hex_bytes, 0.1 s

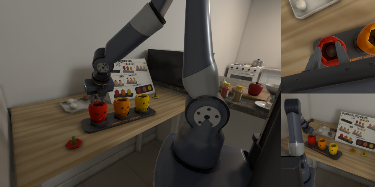R -187 251 589, -28 85 44, 83 -1 55, 36. Base. Camera 1237, 2 33 94, 100 -5 0

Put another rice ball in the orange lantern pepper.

8088007F1800800800ACE800800800
